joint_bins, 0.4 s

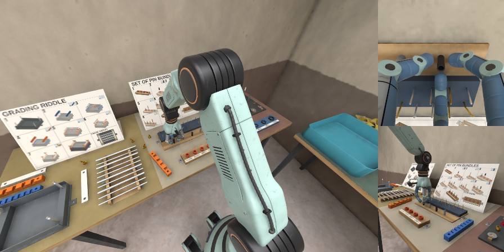R joints 9 27 100 2 44 -60, 480 -78 35, 0 0 -100, 64 76 0, 24, tips 0 -20 147, 17 10 146, -17 10 146. Torso joints 237. Base. Camera 39 160 638, 56 -44 -71, -62 -79 0

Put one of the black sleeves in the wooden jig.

128 128 128 128 128 128 26 128 133 127 125 126 128 131 126 128 128 128 128 128
